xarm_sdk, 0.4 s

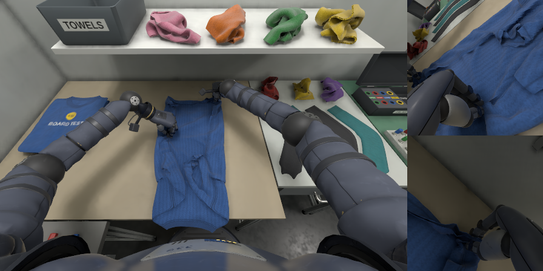R 771 -64 31, 20 3 -98, 97 15 20, 0, tips 16 39 125, 22 53 126, 9 52 128, -13 47 121, -28 49 109. L 539 152 21, 0 1 -100, -8 100 1, 0, tips 16 -38 125, 21 -51 126, 3 -48 125, -13 -47 122, -28 -49 109. Base. Head 0 54. Camera 123 0 597, 58 0 -81, 0 -100 0
right.set_servo_cartesian([770.5, -64.0, 31.3, 168.4, 0.2, 98.8])
right.set_gripper_position(0)
right.move_thumb(16.3, 39.4, 125.2)
right.move_index(22.3, 52.8, 126.4)
right.move_middle(8.8, 51.7, 127.6)
right.move_ring(-12.6, 47.1, 121.5)
right.move_little(-28.1, 48.7, 109.5)
left.set_servo_cartesian([538.8, 152.3, 20.6, 179.7, 0.2, -175.7])
left.set_gripper_position(0)
left.move_thumb(15.6, -38.1, 124.7)
left.move_index(21.5, -51.2, 125.9)
left.move_middle(3.5, -48.5, 124.7)
left.move_ring(-12.5, -47.0, 121.9)
left.move_little(-28.0, -48.9, 109.3)
base.move(0.0, 0.0, 0.0)
head.move(-0.1, 54.4)

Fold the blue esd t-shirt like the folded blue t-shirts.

right.set_servo_cartesian([770.7, -64.1, 31.0, 168.5, 0.2, 98.8])
right.set_gripper_position(4)
right.move_thumb(19.6, 76.8, 105.6)
right.move_index(19.0, 31.6, 116.4)
right.move_middle(4.6, 37.4, 119.9)
right.move_ring(-12.6, 47.5, 121.7)
right.move_little(-28.0, 48.7, 109.5)
left.set_servo_cartesian([538.9, 146.7, 35.4, 179.7, 0.2, -175.7])
left.set_gripper_position(3)
left.move_thumb(19.9, -74.0, 106.1)
left.move_index(18.6, -30.1, 115.7)
left.move_middle(4.8, -39.8, 119.8)
left.move_ring(-12.5, -47.0, 121.8)
left.move_little(-27.9, -48.9, 109.3)
base.move(0.2, 0.0, 0.0)
